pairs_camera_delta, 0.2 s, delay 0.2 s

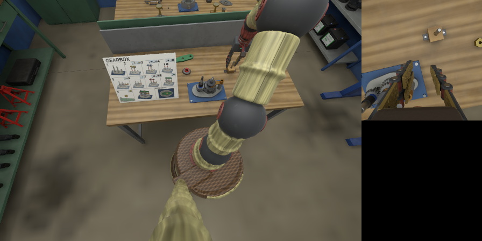R 330 -373 855, 1 25 97, 100 8 -3, 38. Camera 842, 0 -36 -93

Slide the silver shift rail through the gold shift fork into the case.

position x=+40 y=-58 z=+52 rotation rx=-4.9 ry=+3.6 rz=+11.7
